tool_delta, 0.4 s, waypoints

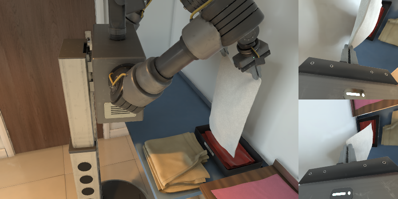R 412 410 800, 51 84 17, -80 54 -26, 4. L 346 412 999, 52 84 17, -80 55 -26, 3. Base. Camera 924, 3 56 83, 100 -5 0

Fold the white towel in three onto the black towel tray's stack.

R496510506497500500503 L492512509499501500497 B500500500
